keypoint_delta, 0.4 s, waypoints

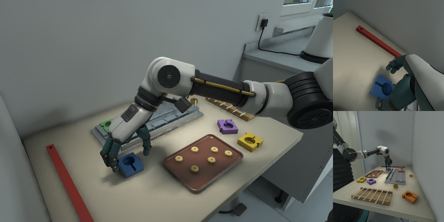R -80 382 388, 0 100 0, -83 0 -56, 72, tips 15 3 124, 24 90 125, 7 90 126, -10 40 63, -22 39 58. Base. Camera 425, 1 53 85, 100 -2 0

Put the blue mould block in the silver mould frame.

R500503501504500502496500497t500500500i500500500m500501500r500500502l500500501 B500500500
